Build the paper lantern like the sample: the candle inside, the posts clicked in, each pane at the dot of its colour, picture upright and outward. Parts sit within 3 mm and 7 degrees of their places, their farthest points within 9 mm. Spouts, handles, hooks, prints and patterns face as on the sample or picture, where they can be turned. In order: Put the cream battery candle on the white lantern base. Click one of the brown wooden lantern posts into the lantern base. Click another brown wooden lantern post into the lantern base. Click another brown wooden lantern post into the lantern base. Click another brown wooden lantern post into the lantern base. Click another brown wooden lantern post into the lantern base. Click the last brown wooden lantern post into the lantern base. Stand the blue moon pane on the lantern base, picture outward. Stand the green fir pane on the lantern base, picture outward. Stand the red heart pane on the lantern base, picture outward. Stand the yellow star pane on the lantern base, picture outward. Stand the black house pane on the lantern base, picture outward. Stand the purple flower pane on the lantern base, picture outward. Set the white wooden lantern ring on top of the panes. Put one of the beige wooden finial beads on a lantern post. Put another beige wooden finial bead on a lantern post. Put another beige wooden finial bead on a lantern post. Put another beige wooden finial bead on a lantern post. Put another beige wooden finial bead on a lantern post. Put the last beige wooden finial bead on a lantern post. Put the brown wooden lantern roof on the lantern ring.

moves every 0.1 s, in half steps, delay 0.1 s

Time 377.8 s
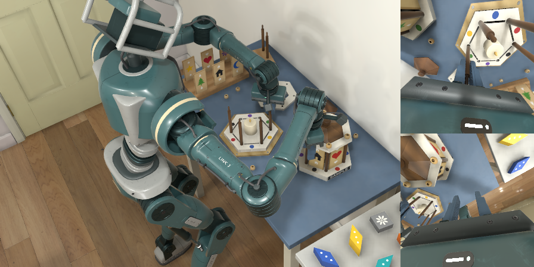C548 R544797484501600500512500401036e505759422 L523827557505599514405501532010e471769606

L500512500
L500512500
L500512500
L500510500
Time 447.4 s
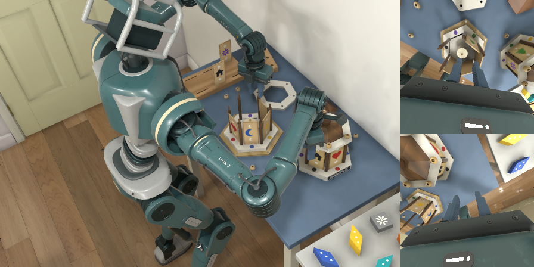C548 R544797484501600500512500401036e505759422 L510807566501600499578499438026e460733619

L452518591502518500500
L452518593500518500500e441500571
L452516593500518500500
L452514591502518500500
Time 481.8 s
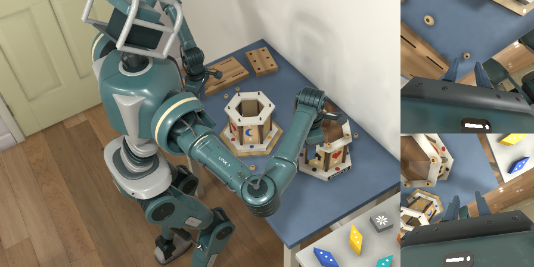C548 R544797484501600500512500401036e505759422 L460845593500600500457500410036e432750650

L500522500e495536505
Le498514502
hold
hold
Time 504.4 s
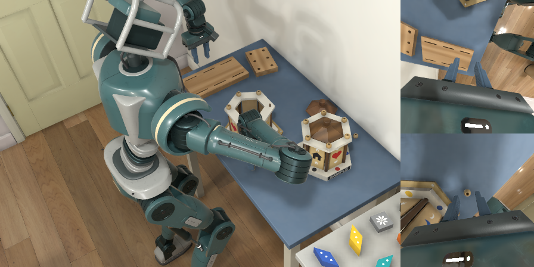C548 R504847517500600501472501404036e528767451 L464799611501600500414501448036e404743657

L464488576e421514504
L475490557
L483494538
L494498519
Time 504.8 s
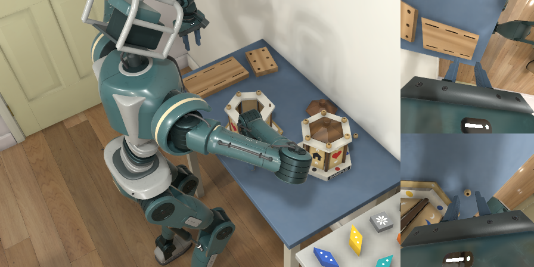C548 R504847518500600501472501404036e528767450 L457797624500600500414500448036e390746658

hold
L500500500
hold
R500502500
R498516500
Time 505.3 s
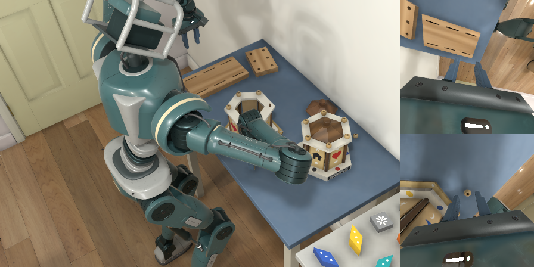C548 R504847517500600501472501404036e528767450 L457797625500600501415501448036e390746658

R498530500498498500500
R498534500
R498532500
R498520498
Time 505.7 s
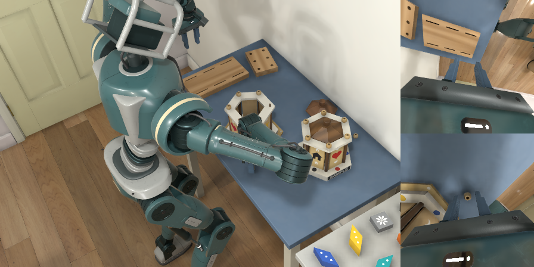C548 R504854517500600500473500404036e528770453 L457797625500600501415501448036e390746658

hold
hold
R500500500500500500472
hold
hold
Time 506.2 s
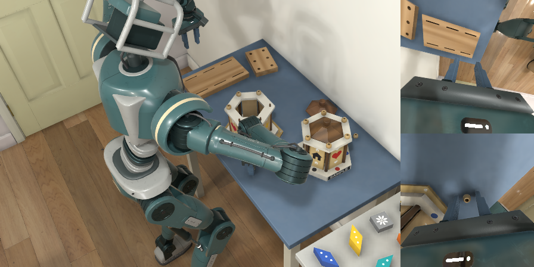C548 R504855517500600500473500404031e528770453 L457797625500600501415501448036e390746658

hold
hold
hold
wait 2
R500484502
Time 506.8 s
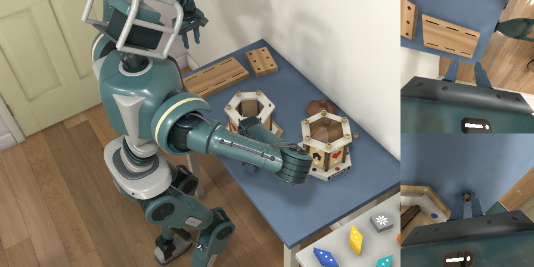C548 R504855517500600500473500404017e528770453 L457797625500600501415501448036e390746658

R500466502
R500442500
R502424500
R505410507
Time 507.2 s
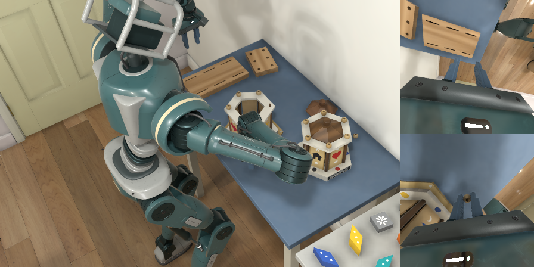C548 R504845518501600500473500404017e528766450 L457797625500600501415501448036e390746658

R506404515500502500500e502454498
R501404524500506502500e508452515 Le498496500
R494408535500510502500e514454532
R480418546500514500500
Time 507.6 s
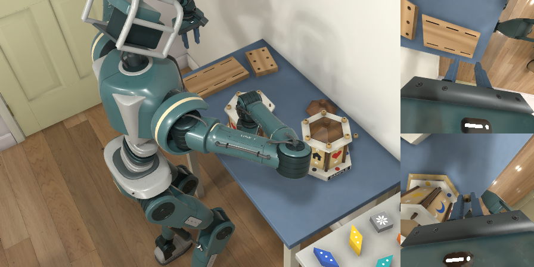C548 R504824521500600501470501405017e529756452 L457797625500600501415501448036e390745658

R469430557500518500500
R468448564500522500500
R473464569500522500500
R481486558500516500500e509480576
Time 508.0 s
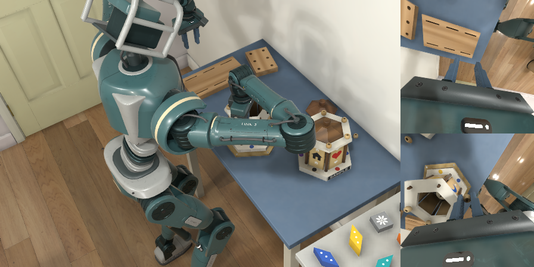C548 R499811532500600501458501409017e533750466 L457797625500600501415501448036e390745658

R487504543500512500500e505492553
R493518523e504504529
R497526512502502500500
R498518504
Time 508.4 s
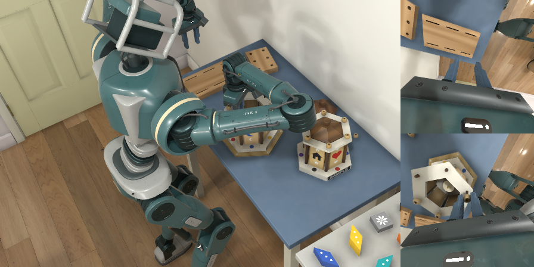C548 R495812542500600500450500413017e535748479 L457797625500600501415501448036e390745657

R500506500
hold
hold
R500504498500502502500
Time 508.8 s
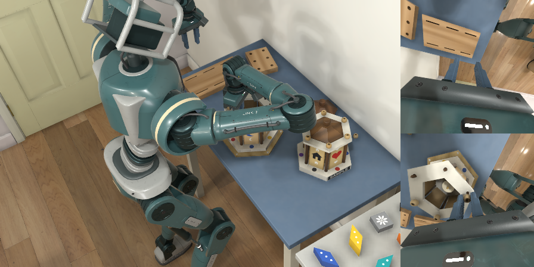C548 R495813543500600501450501414017e535749479 L457797625500600501414501448036e390745658

R500506498
R500512498
R500514500
R500516500
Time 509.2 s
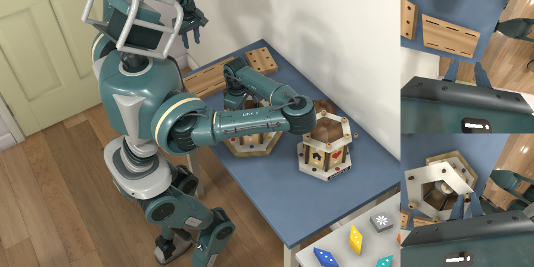C548 R495815542499600501449500414017e535750479 L457797625500600501415501448036e390745658

R500516500
R500518500
R500520500498500500500
R500516500
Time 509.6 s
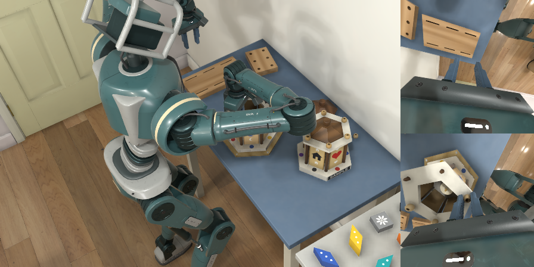C548 R495818542500600501449500414017e535752479 L457797625500600501415501448036e390745657

hold
hold
R500504500
R500498500500500500519
hold
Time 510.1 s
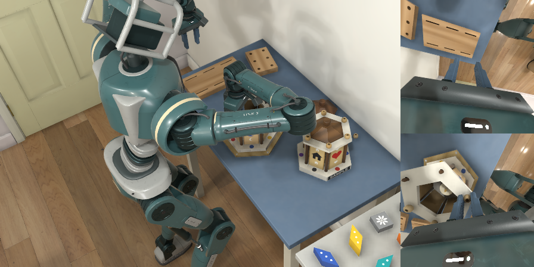C548 R495818542500600500449500414021e535752480 L457797625500600501415501448036e390745657

hold
hold
R500496500
R500482500
